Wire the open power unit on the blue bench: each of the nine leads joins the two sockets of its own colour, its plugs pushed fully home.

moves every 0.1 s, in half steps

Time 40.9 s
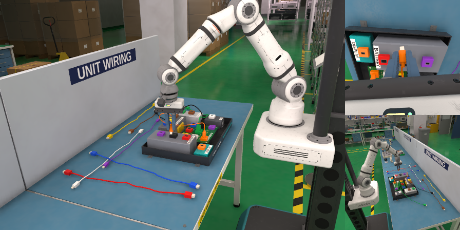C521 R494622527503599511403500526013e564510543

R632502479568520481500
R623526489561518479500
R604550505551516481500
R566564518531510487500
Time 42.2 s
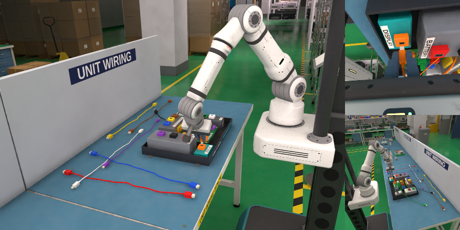C521 R523636528522582553408499539013e562517526

R498518501
R500516500
R502516499
R500518500
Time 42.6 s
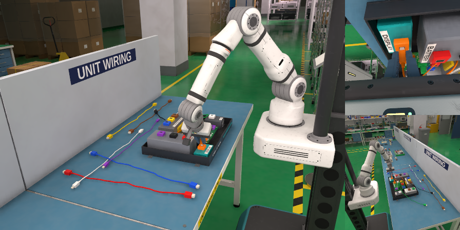C521 R523639528522581554408499539013e560519525

hold
hold
hold
R500516500
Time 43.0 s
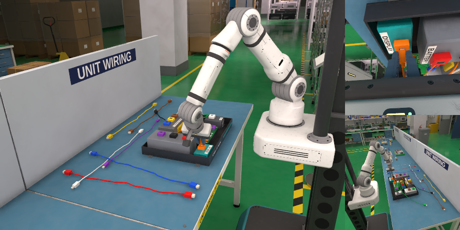C521 R523639528522581554408499539013e560519525

R500524500
hold
hold
R500510500
R500504500
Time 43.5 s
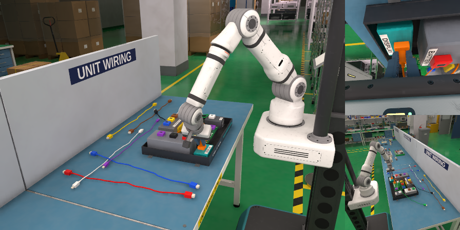C521 R523641528522581555408499539013e559520525

R500502500
hold
hold
R500502500500500500517
